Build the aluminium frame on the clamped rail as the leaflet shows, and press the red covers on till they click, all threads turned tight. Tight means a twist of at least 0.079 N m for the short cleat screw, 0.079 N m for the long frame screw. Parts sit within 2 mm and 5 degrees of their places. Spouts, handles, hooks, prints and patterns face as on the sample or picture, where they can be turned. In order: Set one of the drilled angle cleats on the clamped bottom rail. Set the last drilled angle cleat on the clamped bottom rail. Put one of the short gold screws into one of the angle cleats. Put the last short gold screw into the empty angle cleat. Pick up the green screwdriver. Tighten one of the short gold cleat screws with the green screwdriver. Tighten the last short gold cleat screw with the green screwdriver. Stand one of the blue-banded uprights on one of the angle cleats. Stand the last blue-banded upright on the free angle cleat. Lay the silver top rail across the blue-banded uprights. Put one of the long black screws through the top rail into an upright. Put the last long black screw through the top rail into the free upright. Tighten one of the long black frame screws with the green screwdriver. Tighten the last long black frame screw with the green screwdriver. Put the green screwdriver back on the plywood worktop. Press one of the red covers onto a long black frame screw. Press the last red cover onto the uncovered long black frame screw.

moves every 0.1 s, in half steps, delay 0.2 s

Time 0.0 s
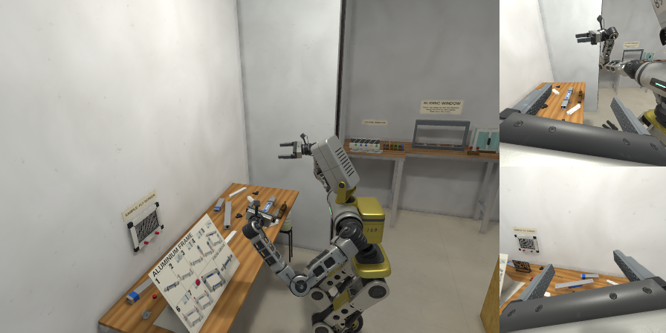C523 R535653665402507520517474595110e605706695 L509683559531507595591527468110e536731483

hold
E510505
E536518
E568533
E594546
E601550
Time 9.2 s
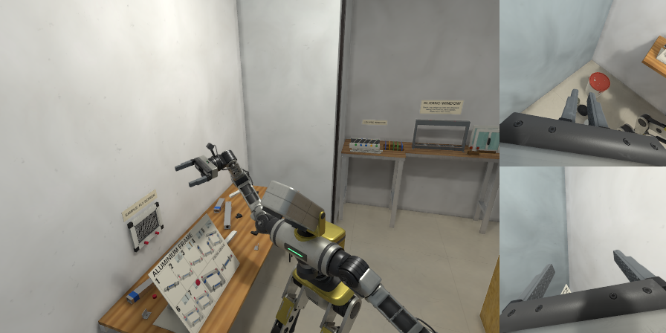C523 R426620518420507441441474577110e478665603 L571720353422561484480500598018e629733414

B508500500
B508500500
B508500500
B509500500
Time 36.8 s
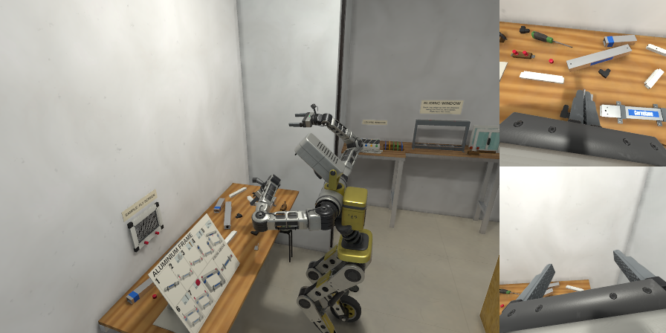C523 R561620716412507547544474586110e660665706 L492727638437574524544509589002e503702558

L530584555515492509500e512520554
L526572545512494508500e514522548
L521560534511494506500e513510540
L510546519e508506525
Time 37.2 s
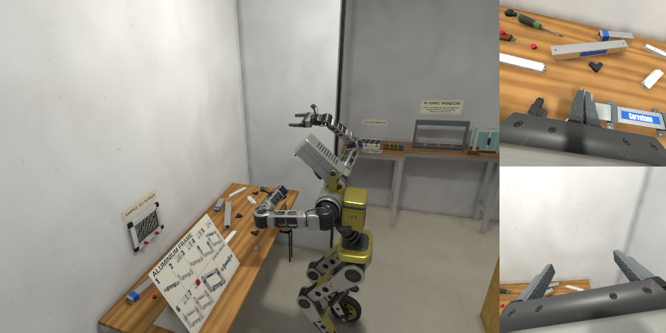C523 R561620716412507547544474586110e660665706 L498744650430566527538502593002e505706570

L503530507503500501500
L501516502
hold
L500500500
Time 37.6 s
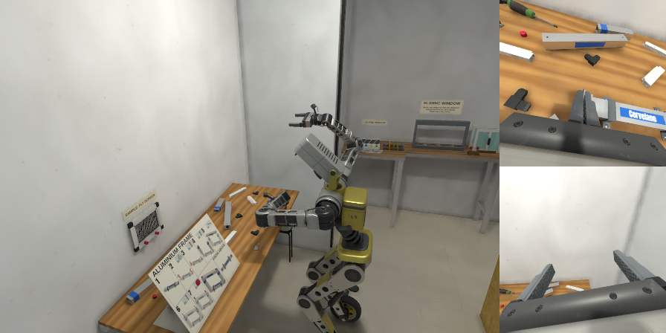C523 R561620716412507547544474586110e660665706 L500752652429564528537500593002e507708573

hold
L499500498
L499506498
L499514498
L498516501500498500500
L498514501
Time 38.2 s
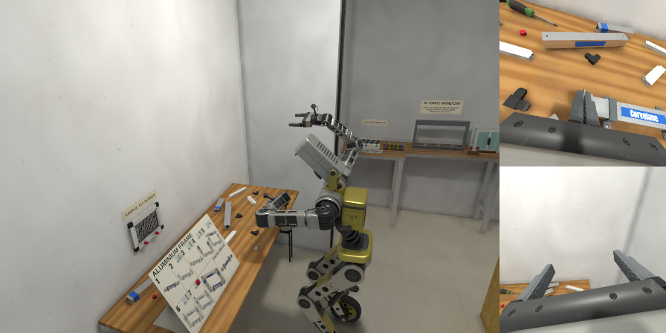C523 R561620716412507547544474586110e660665706 L499753652429564528537500593002e507709573

L500512500
L499514498
L499510498498500501500
L499506498
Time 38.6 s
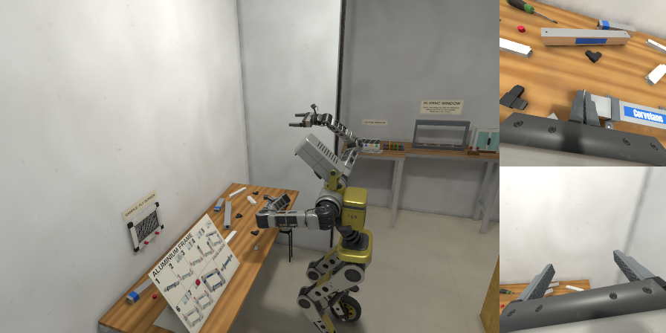C523 R561620716412507547544474586110e660665706 L499756652429564528536500593002e507710573

hold
hold
L499506498499500498514
hold
hold
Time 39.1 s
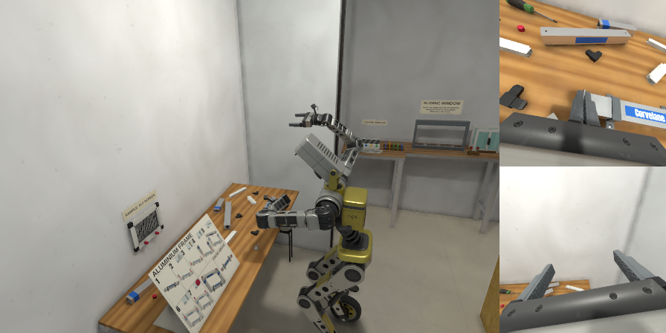C523 R561620716412507547544474586110e660665706 L499756652428564528536500593002e507710573

hold
L499496498
L499486498
L498466501
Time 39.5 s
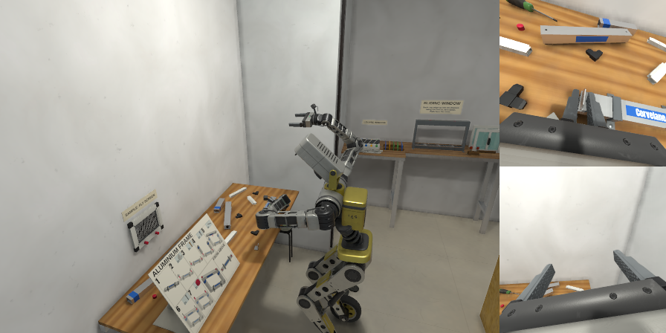C523 R561620716412507547544474586110e660665706 L499756652429565528536500593016e507710573

L501448502
L500444496500504500503
L497446484501510502500
L497448467501520502500
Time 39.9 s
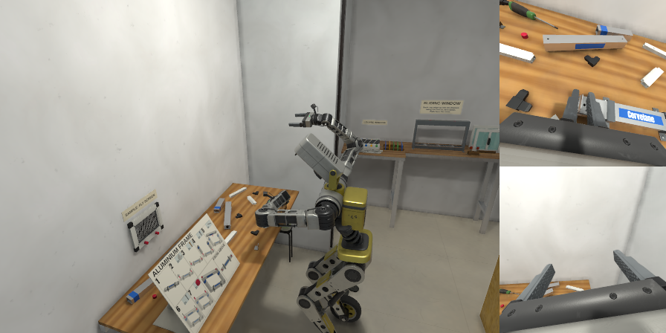C523 R561620716412507547544474586110e660665706 L499745651429564529538500592019e506706572

L495446448500532500500
L494444435500542500500e484460372
L494448431500546500500
L496456430499546498500
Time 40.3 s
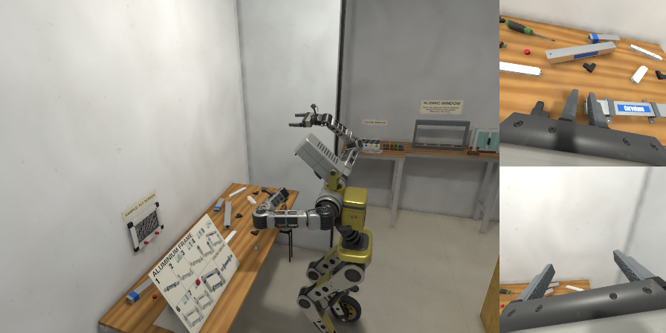C523 R561620716412507547544474586110e660665706 L498735641437564544557500582019e502698552

L495468428499544498500
L496478425500546500500
L496492425498546501500
L496504425500546500500
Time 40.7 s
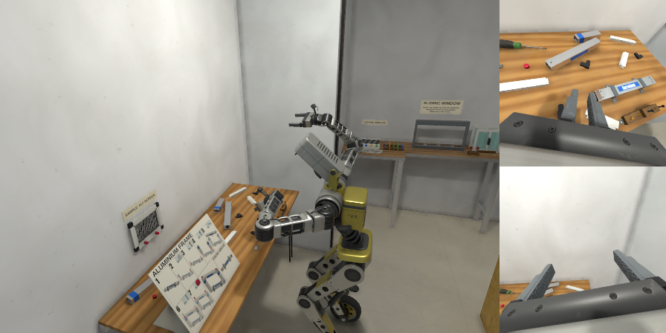C523 R561620716412507547544474586110e660665706 L498727623459565564584500554019e508695520

L497516427500546500500
L497528427500544500500
L499542431500542500500
L499554431500542500500
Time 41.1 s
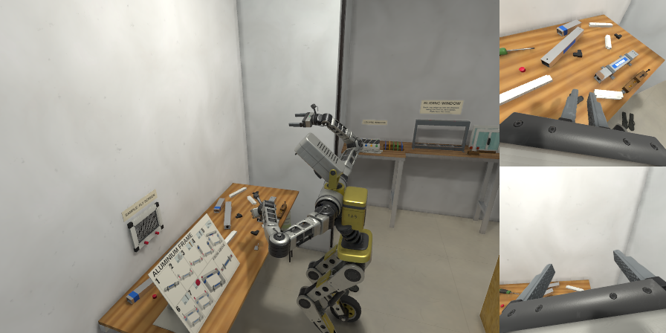C523 R561620716412507547544474586110e660665706 L497730609479565573596500528019e523697498

L499562431500542500500
L500566435501540502500
L502564445501534502500
L502556458500528500500
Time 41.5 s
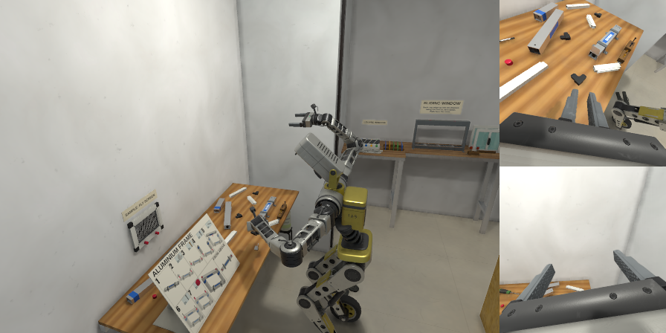C523 R561620716412507547544474586110e660665706 L497745593504564577600500495019e532700490

L501542476498516501500
L501528491498506501500
L501514497
hold
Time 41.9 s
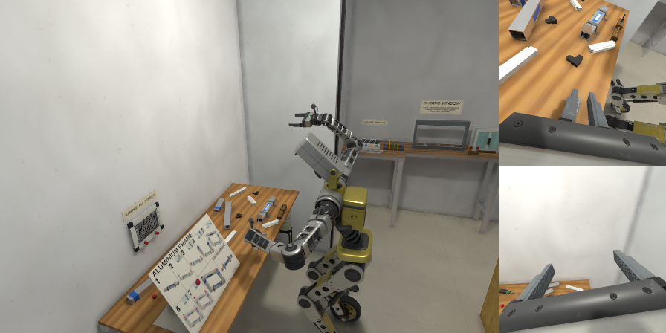C523 R561620716412507547544474586110e660665706 L497753588511564576599500485019e533702490

hold
L500502500
L501510502500502500500
L501520502
L501530502
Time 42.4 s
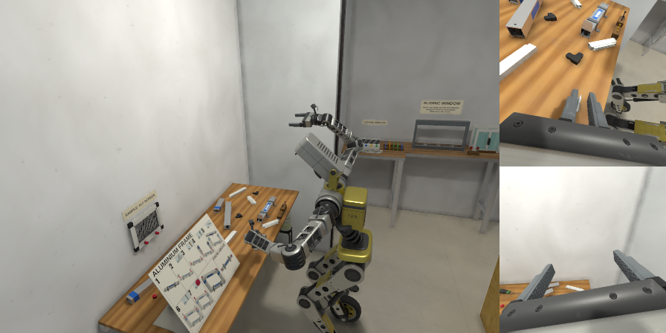C523 R561620716412507547544474586110e660665706 L497754588512564576599500485019e532702490

L500534500
L500530500
L500524500
L500512500
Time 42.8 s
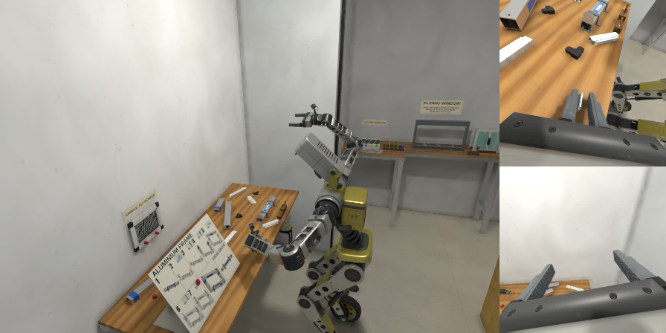C523 R561620716412507547544474586110e660665706 L497761589512564576599500484019e531704491

L500504500
hold
L500500500500500500481
hold
hold
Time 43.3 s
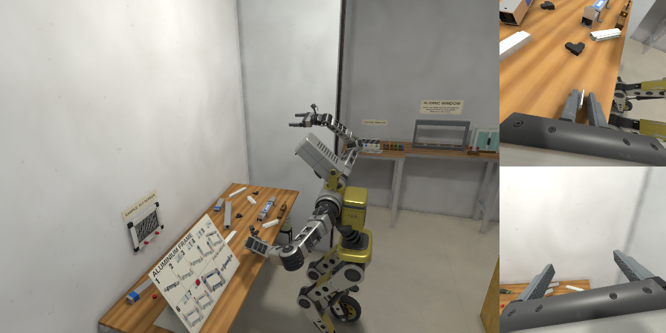C523 R561620716412507547544474586110e660665706 L497762589512564576599500485019e531704492

hold
L500496500
L500492500
L500484500
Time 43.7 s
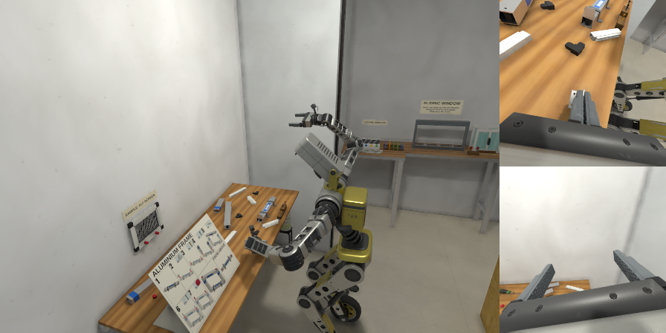C523 R561620716412507547544474586110e660665706 L497762589512564576599500485002e531704492

L500476500
L500474500
L500480500
L500488500
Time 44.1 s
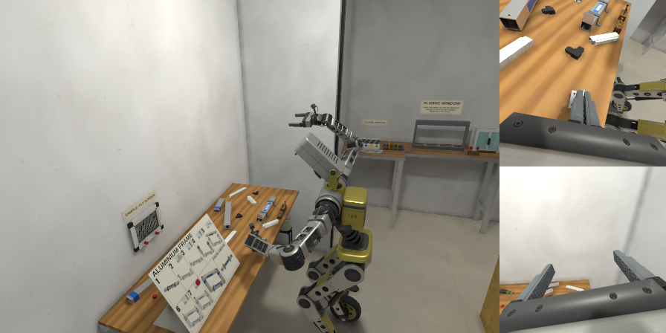C523 R561620716412507547544474586110e660665706 L497758589512565575599500485002e532703491

hold
hold
hold
R500496500 L500496500
R500484500e499486498 L500484500e500482500
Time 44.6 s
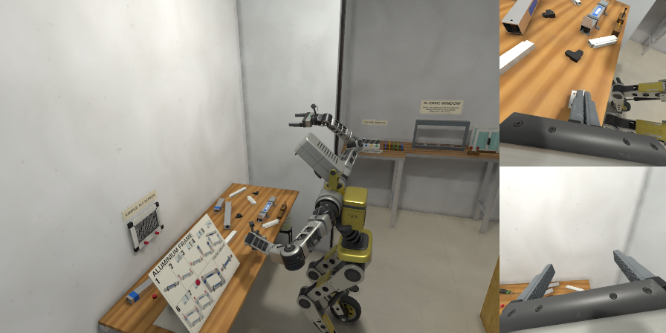C523 R561620716412507547544474586110e660665706 L497756589512564576599500485002e532703491

R500470500e500470500 L500470500e498464501
R500456500e500456500 L500456500e500454500
R500446500e500448496 L500448500e502452499
R500448500e500450496 L500448500e502454499
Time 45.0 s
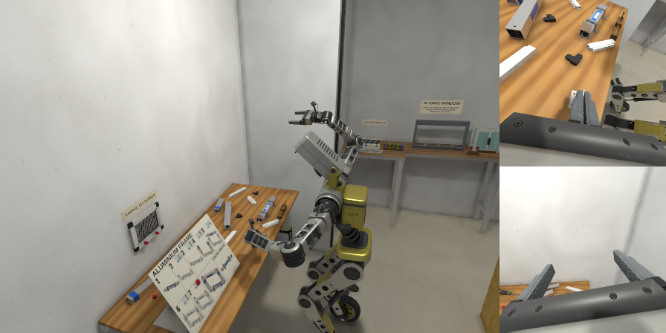C523 R561612716412507547544474586110e660659706 L497748589512564576599500485002e532697491

R502454499e499454498 L500454500e502456499
R500456500e500456500 L500456500e500456500
R500456500e500458500 L500458500e500456500
R500460500e500460500 L500460500e500460500
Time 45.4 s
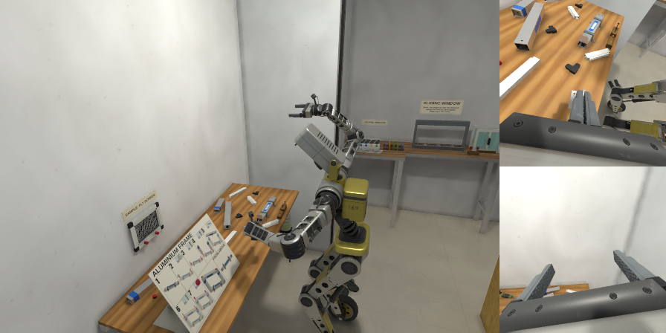C523 R561602716412507547544474586110e660648705 L497738589512564576599500485002e532687490

R500468500e500466504 L500468500e500462500
R500480500e501478506 L500480500e498470501
hold
hold
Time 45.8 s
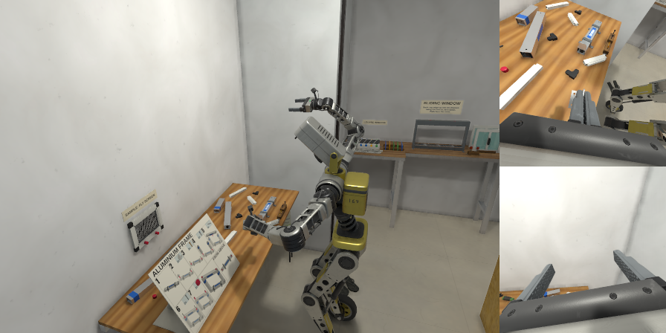C523 R561596716412507547544474586110e660641706 L497732589512564576599500485002e532678491

hold
hold
hold
B500500498
B499500493
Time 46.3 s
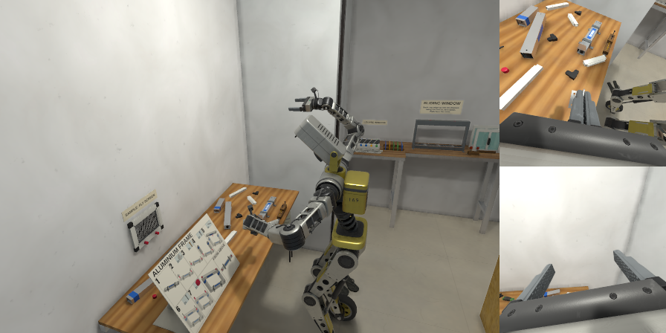C523 R561596716412507547544474586110e660641706 L497732589512564576599500485002e532678491

B498500484
B498500474
L501500502 B497500464
B496500456
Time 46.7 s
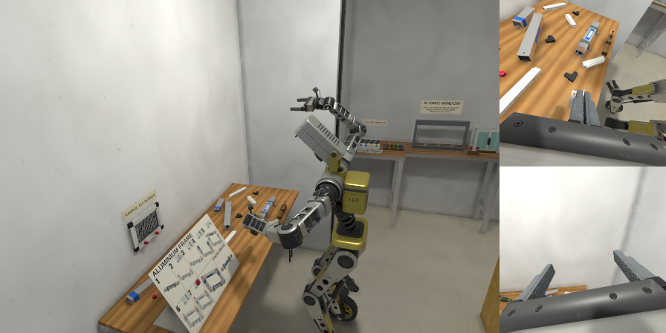C523 R567596718414507551548474584110e666641703 L497732593515564575598500480002e528678494

R503500501 B496500448
R504500500 B495500441
B494501435
B494501430
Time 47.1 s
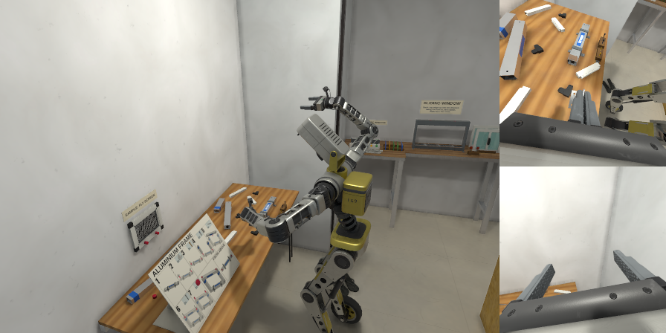C523 R592596723425507566562474574110e683641693 L501732613529564571593500463002e514678507

L500498500 B494501426
L500500503 B494500423
B493500420
B493500419
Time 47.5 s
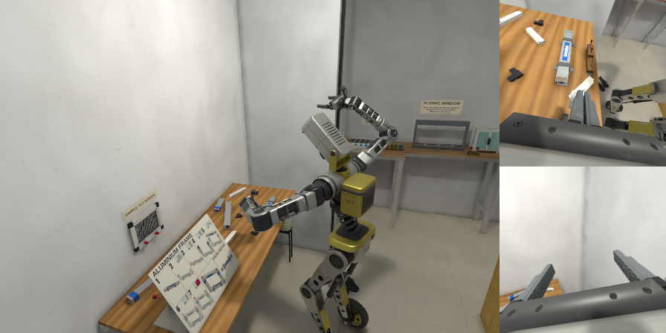C523 R624596722442507581577474558110e705642673 L510732636544564563582500443002e499678530

L501500498502500501500 B493501419
B493501421
L498500499 B493500423
B494500426
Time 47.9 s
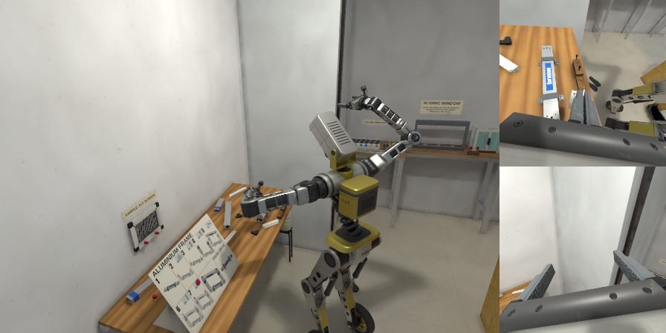C523 R656596713463507593589474538110e724642646 L525732658558564550566500424002e489678557

B494501430
B495501436
B495500443
B496500450
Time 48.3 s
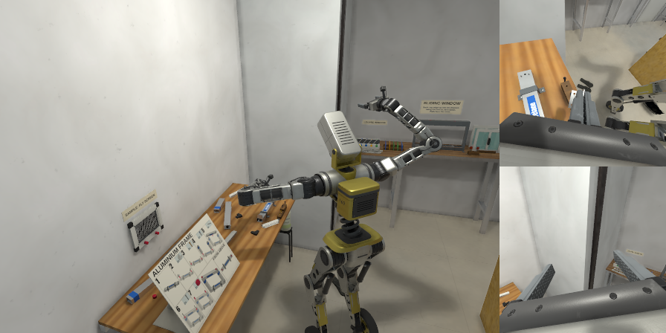C523 R682596700483507598595474518110e734642619 L542732673567564537549500413002e486678582

B496500457
B497500465
L498500500 B498500475
R498500502 B499500484
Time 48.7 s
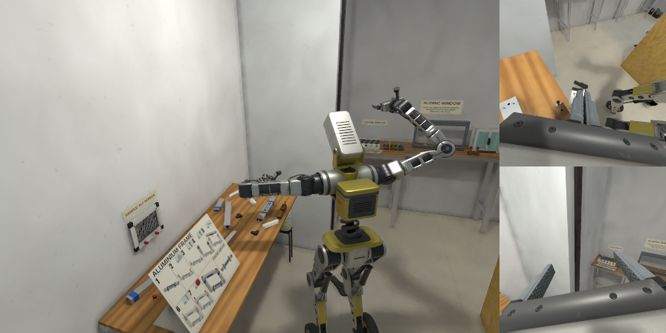C523 R694596691494507600596474508110e738641601 L552732679571564530538500408002e487678598

L496500499
R498500502 L498500498
hold
hold
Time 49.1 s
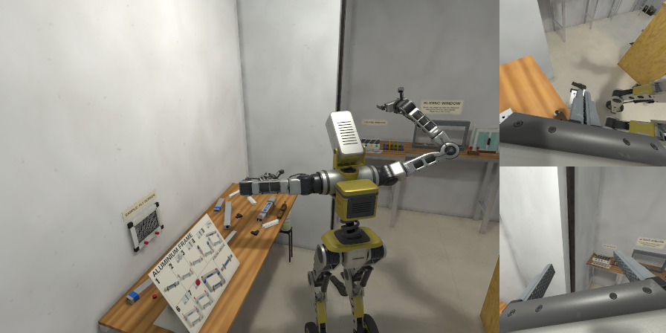C523 R697596688497507600596474505110e738641598 L555732680571564528536500407002e487678601

hold
L500490502500496500500
L497480506500492500500
L492470517500478500500
L487464527500464500500
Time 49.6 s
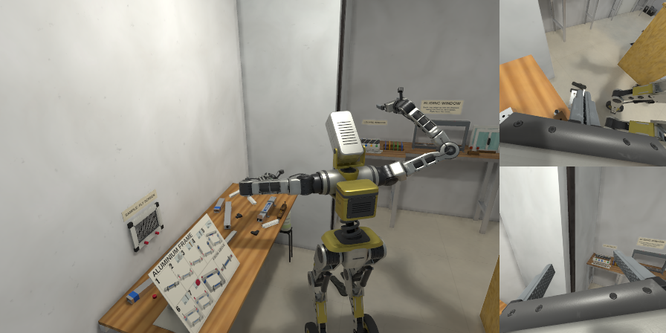C523 R697596689497507600596474505110e738641598 L554731681571564529538501407002e487678600

L484462530500458500500
L482464532500456498500
L482466532500454498500
L482468532500452500500
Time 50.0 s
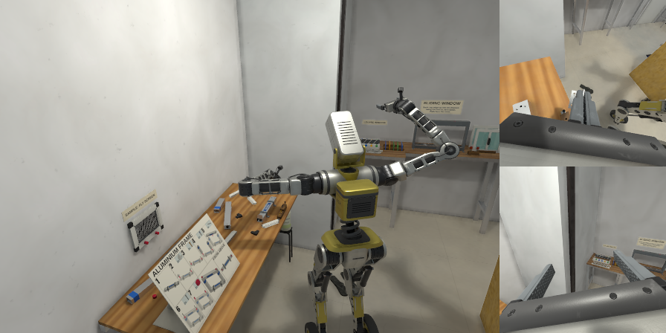C523 R697596688497507600596474505110e738641598 L552723686561564546560501420002e486676597

L480470532500452500500
L480474530500454498500
L480478530500454498500
L478482530500454500500
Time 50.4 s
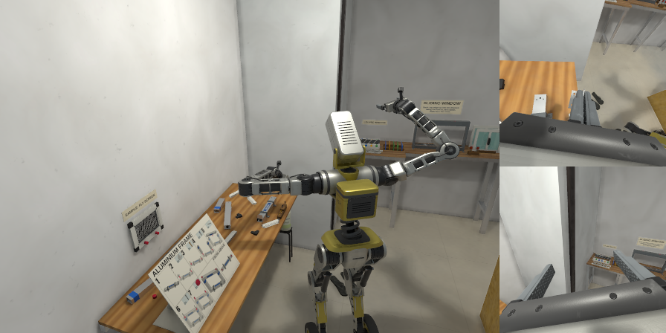C523 R697596688497507600596474505110e738641598 L548717693541564565584500446002e487675597

L478486530500452500500
L479490528500452498500
L477494527500452498500
L477498527500452498500e510496554
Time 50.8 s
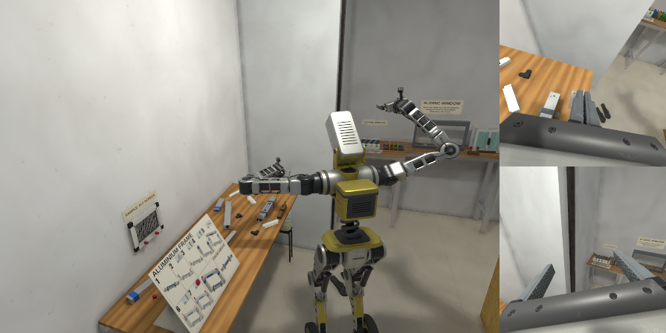C523 R697596688497507600596474505110e738641598 L543713699517564575597500478002e487676604

L479502528500452500500
L479508526500454500500
L479518522500454500500
L477524521500454500500
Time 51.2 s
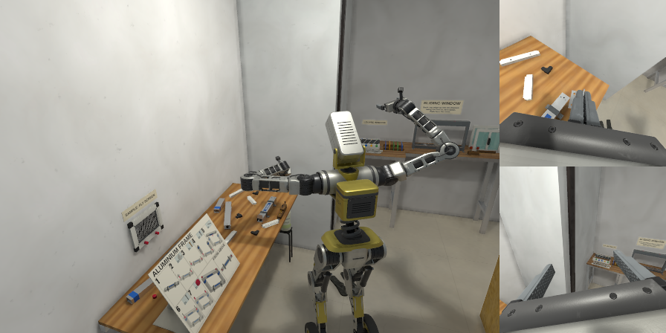C523 R697596688497507600596474505110e738641598 L538713705490564577599500513002e491676617

L479532522500454498500
L481540520500456498500
L482548518500456500500
L480554518500456500500
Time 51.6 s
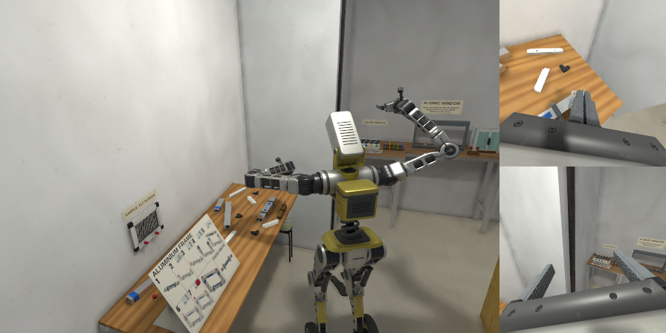C523 R697596689497507600596474505110e738641598 L534719710466564569589498546002e497680629

L481562520500454500500
L482568518500454500500e548530552
L482572518500456500500
L484574518498456500500e553526545
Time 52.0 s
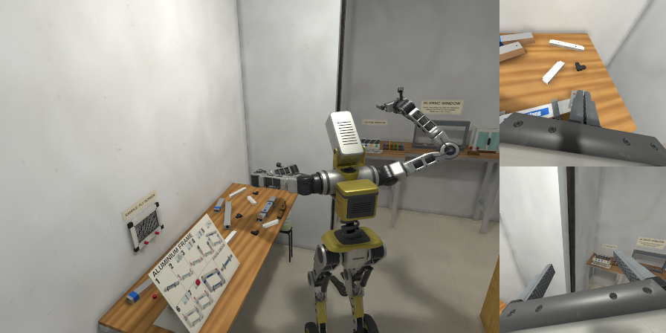C523 R697596688497507600596474505110e738641598 L529731714444564553568498573002e506686641

L486570514498460498500e555516545
L489560511500468500500e548508536
L493546507502480500500e534510522
L498530502e517508510
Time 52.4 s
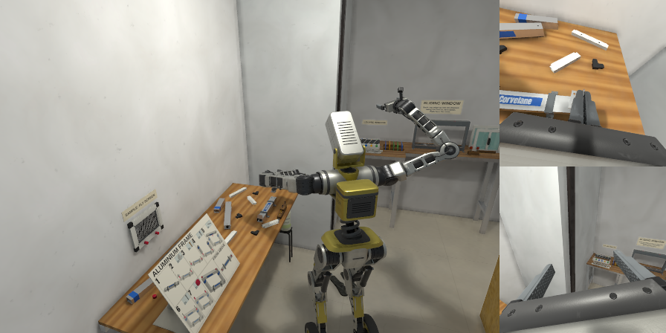C523 R697596689497507600596474505110e738641598 L526747718431564533542499591002e518691650

L500516500e502502500
Le500502500
hold
hold
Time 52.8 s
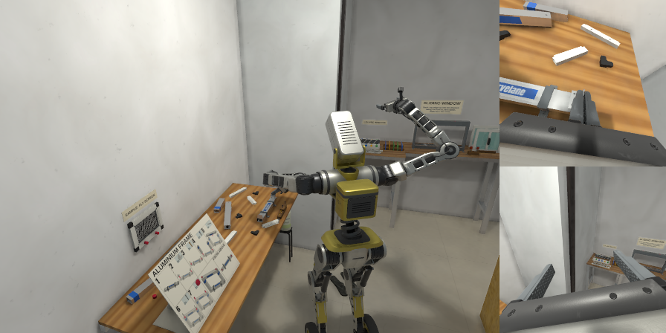C523 R697596688497507600596474505110e738641598 L525752719429564529537498593002e520692652

L502504502
L504510502500500498500
L504512502
L500512502
